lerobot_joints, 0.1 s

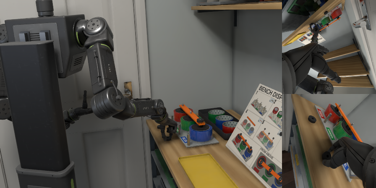R joints -44 15 25 112 19 -40 15, 237 -430 15, -1 0 -100, 89 -45 -1, 14, tips 12 20 104, 13 57 105, 6 37 54, -8 34 49, -18 34 44. L joints -21 10 -36 91 137 -60 57, 251 -72 204, 28 -39 88, -1 91 41, 81, tips 13 10 103, 18 -89 104, 3 -90 105, -11 -90 102, -24 -88 86. Torso joints 920. Base. Camera -1088 -735 607, 92 29 -27, 28 -96 -7
{"right_j1.pos": -43.7, "right_j2.pos": 15.2, "right_j3.pos": 25.0, "right_j4.pos": 111.6, "right_j5.pos": 19.1, "right_j6.pos": -39.6, "right_j7.pos": 15.2, "right_grip.pos": 18, "right_thumb_x.pos": 12.3, "right_thumb_y.pos": 20.4, "right_thumb_z.pos": 104.0, "right_index_x.pos": 12.6, "right_index_y.pos": 57.4, "right_index_z.pos": 105.1, "right_middle_x.pos": 5.7, "right_middle_y.pos": 37.1, "right_middle_z.pos": 53.6, "right_ring_x.pos": -8.1, "right_ring_y.pos": 33.5, "right_ring_z.pos": 48.6, "right_little_x.pos": -17.8, "right_little_y.pos": 33.9, "right_little_z.pos": 43.9, "left_j1.pos": -20.6, "left_j2.pos": 10.2, "left_j3.pos": -35.6, "left_j4.pos": 91.3, "left_j5.pos": 137.5, "left_j6.pos": -59.9, "left_j7.pos": 56.6, "left_grip.pos": 100, "left_thumb_x.pos": 12.6, "left_thumb_y.pos": 10.5, "left_thumb_z.pos": 103.3, "left_index_x.pos": 17.7, "left_index_y.pos": -89.1, "left_index_z.pos": 104.2, "left_middle_x.pos": 3.4, "left_middle_y.pos": -89.6, "left_middle_z.pos": 105.2, "left_ring_x.pos": -10.5, "left_ring_y.pos": -90.1, "left_ring_z.pos": 102.1, "left_little_x.pos": -23.6, "left_little_y.pos": -87.9, "left_little_z.pos": 85.7, "t1.pos": 920.5, "forward.pos": 0.0, "left.pos": 0.0, "turn_left.pos": 0.0}

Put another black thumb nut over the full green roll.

{"right_j1.pos": -46.1, "right_j2.pos": 16.6, "right_j3.pos": 28.0, "right_j4.pos": 119.0, "right_j5.pos": 21.1, "right_j6.pos": -45.6, "right_j7.pos": 16.8, "right_grip.pos": 0, "right_thumb_x.pos": 13.6, "right_thumb_y.pos": 35.6, "right_thumb_z.pos": 100.1, "right_index_x.pos": 14.6, "right_index_y.pos": 43.4, "right_index_z.pos": 101.1, "right_middle_x.pos": 5.7, "right_middle_y.pos": 38.1, "right_middle_z.pos": 52.8, "right_ring_x.pos": -8.1, "right_ring_y.pos": 34.5, "right_ring_z.pos": 47.6, "right_little_x.pos": -17.8, "right_little_y.pos": 34.9, "right_little_z.pos": 43.0, "left_j1.pos": -20.6, "left_j2.pos": 10.2, "left_j3.pos": -35.6, "left_j4.pos": 91.3, "left_j5.pos": 137.5, "left_j6.pos": -59.9, "left_j7.pos": 56.6, "left_grip.pos": 100, "left_thumb_x.pos": 12.6, "left_thumb_y.pos": 10.3, "left_thumb_z.pos": 103.3, "left_index_x.pos": 17.7, "left_index_y.pos": -89.1, "left_index_z.pos": 104.2, "left_middle_x.pos": 3.3, "left_middle_y.pos": -89.6, "left_middle_z.pos": 105.2, "left_ring_x.pos": -10.5, "left_ring_y.pos": -90.1, "left_ring_z.pos": 102.1, "left_little_x.pos": -23.7, "left_little_y.pos": -87.9, "left_little_z.pos": 85.7, "t1.pos": 920.5, "forward.pos": -0.1, "left.pos": 0.0, "turn_left.pos": 0.0}
